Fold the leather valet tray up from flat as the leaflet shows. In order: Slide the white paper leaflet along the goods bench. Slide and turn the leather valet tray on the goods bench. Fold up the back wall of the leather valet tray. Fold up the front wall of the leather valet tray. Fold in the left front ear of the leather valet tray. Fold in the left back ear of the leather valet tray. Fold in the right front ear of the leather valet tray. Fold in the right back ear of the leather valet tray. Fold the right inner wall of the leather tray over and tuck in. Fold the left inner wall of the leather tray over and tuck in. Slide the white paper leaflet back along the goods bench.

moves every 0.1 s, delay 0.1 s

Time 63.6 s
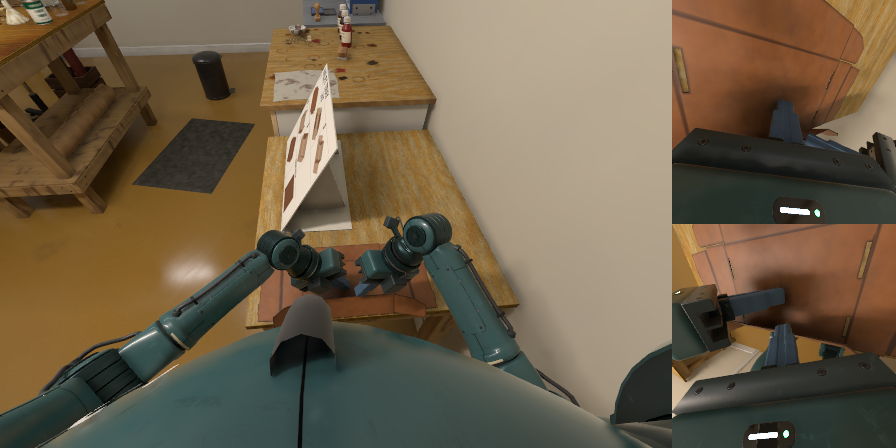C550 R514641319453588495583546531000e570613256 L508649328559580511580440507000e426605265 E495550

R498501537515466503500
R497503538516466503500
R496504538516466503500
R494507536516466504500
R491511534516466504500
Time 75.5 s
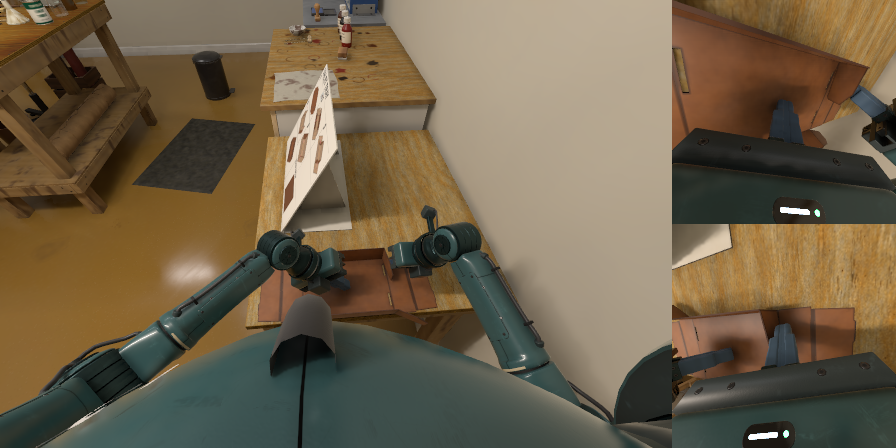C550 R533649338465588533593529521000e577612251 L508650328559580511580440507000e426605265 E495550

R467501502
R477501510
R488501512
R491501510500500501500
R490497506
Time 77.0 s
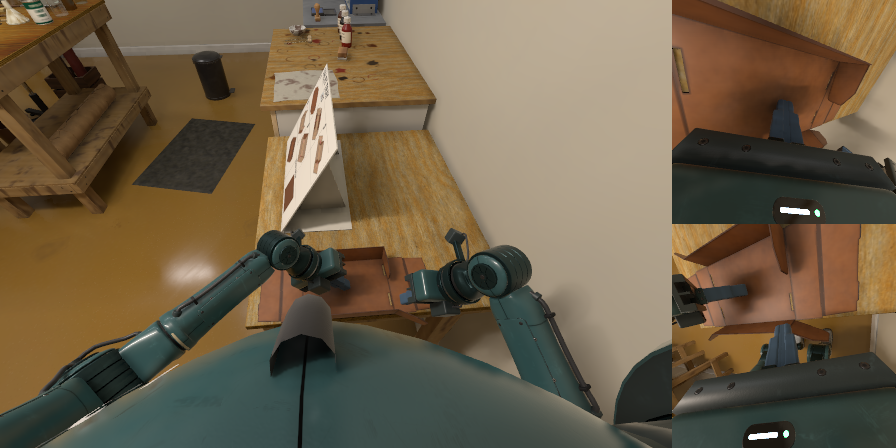C550 R537635308460589521592538513000e580612231 L508649328559580511580440507000e426605265 E495550

R515530474494500502500
R506542495495501502500
R504530524
R502510547
R495501549499500499500
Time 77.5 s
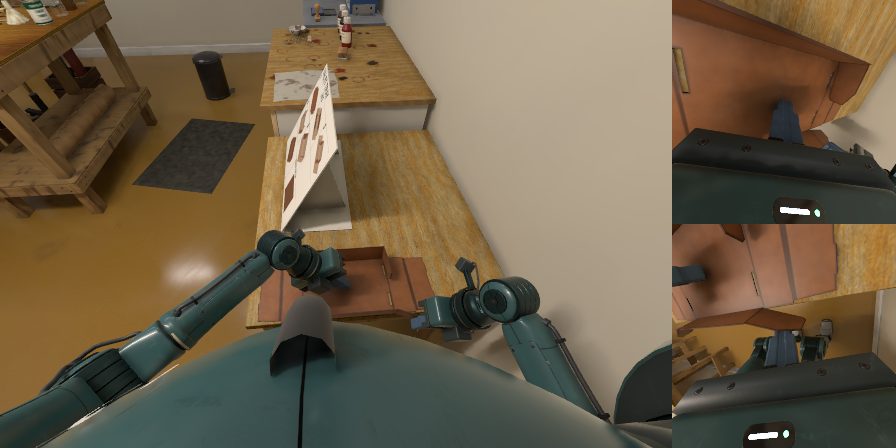C550 R543649306458589516591541509000e582610222 L508649328559580511580440507000e426605265 E495550

R485500538
R475500526
R468500516
R466501503
R468501492
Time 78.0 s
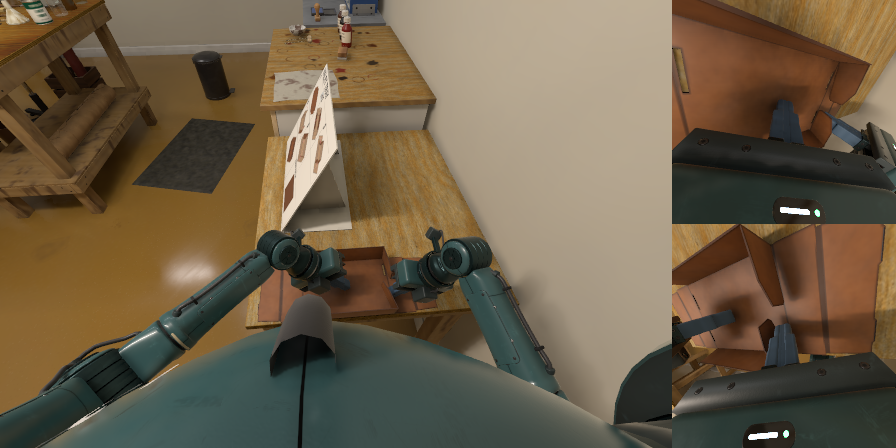C550 R531649321459590515591540509000e575614242 L508649328559580511580440507000e426605265 E495550

R475501483
R483501480
R492501487e494501485
R498500496500500501500
hold
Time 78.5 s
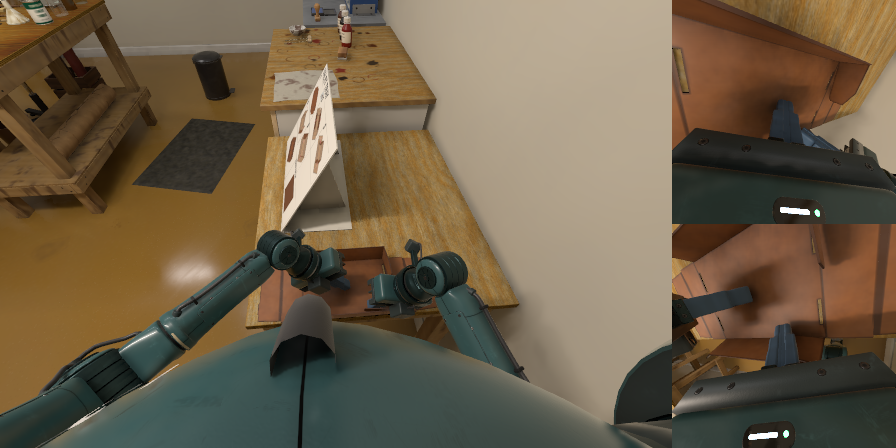C550 R521649313459590515591540509000e569615236 L508649328559580511580440507000e426605265 E495550

hold
R496502517497499500500
R492502533494498501500 L499509500
R490501539494498502500 L497490502503500505500
R491502536495498502500 L493469506506500507500
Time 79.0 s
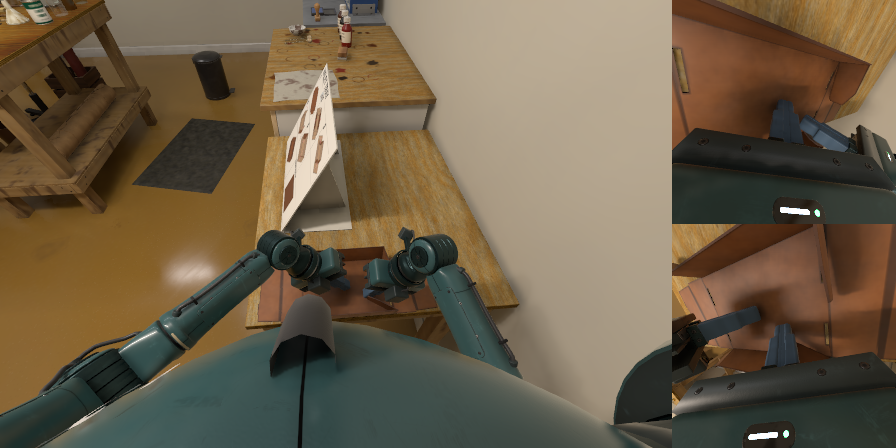C550 R518649322457590510590542509000e567615245 L508649328558581511581441507000e426605265 E495550

R494507521497498501500 L485458514507499507500
R498514506 L474466522507499507500
R500511500 L465481530507499507500
L460495535506500507500
L458501538506500507500
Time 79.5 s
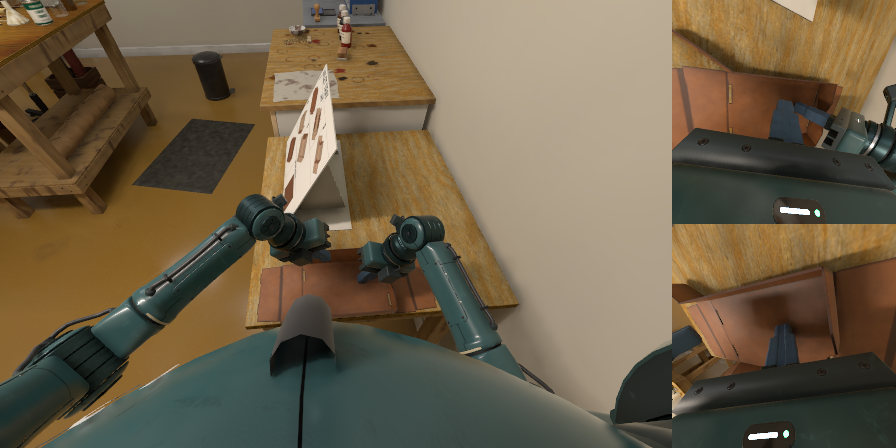C550 R516651330455589505589544509000e563613257 L494633339546586523588452502000e420599271 E495550

L458502538507499507500
L459506536507499508500
L461513533506499508500
L475530522506499507500e498498501
L489542510506499507500
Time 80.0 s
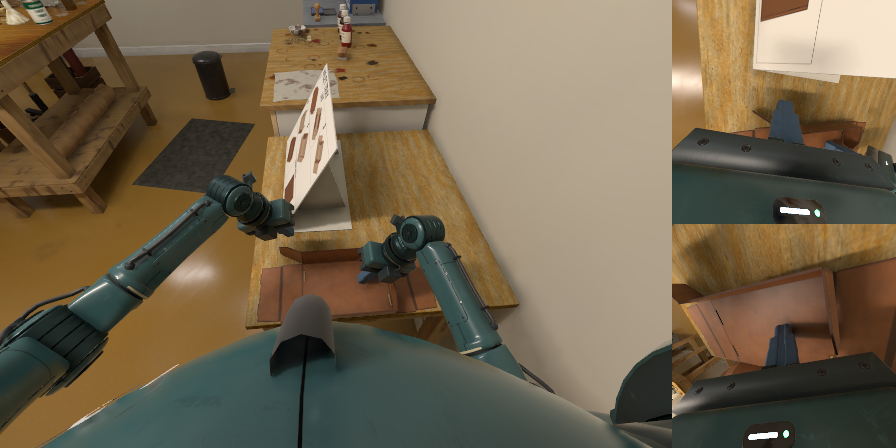C550 R516651330455589505589544509000e564613257 L473637358533588535594465498000e414593275 E495550

L497530502
L500510500
L501502500
hold
hold
hold
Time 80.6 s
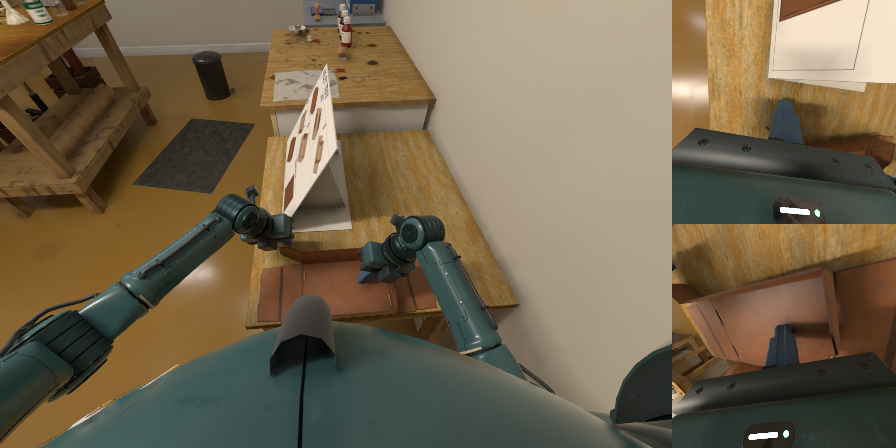C550 R516651330455589505589544509000e564613257 L471647359529588538595470497000e415595274 E495550

hold
L501502501
hold
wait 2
R500511500 L499501472
L499501446
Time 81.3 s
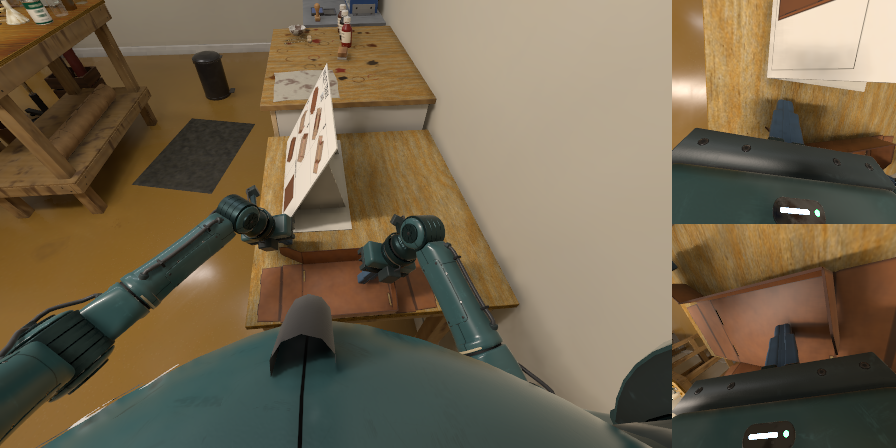C550 R516651330455589505589544509000e563613257 L471647358529588539595470497000e416595274 E495550

R500512500 L507502446
L517503461
L526502475
L533502486
L535501498
